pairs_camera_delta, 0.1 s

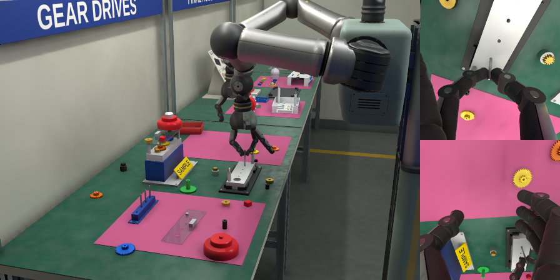R 88 -82 1833, 1 95 32, 96 8 -26, 71, tips 0 -46 145, 23 44 147, 0 44 147, -23 44 147. L 118 38 1646, 6 95 32, -100 7 -2, 1, tips 0 10 145, 23 -90 139, 0 -9 147, -23 -90 139. Base. Camera 642, -1 -95 -32

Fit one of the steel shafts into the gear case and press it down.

R: position x=+0 y=+0 z=+0 rotation rx=+0.1 ry=+0.0 rz=+0.0 grip=+1 thumb thumb_x=+0 thumb_y=+0 thumb_z=+0 index index_x=+0 index_y=+0 index_z=+0 middle middle_x=+0 middle_y=+0 middle_z=+0 ring ring_x=+0 ring_y=+0 ring_z=+0 | L: position x=+0 y=+2 z=+0 grip=+1 thumb thumb_x=+0 thumb_y=+1 thumb_z=+0 index index_x=+0 index_y=-1 index_z=+0 middle middle_x=+0 middle_y=-1 middle_z=+0 ring ring_x=+0 ring_y=-1 ring_z=+0 | base forward=+0 left=+0 turn_left=+0.0
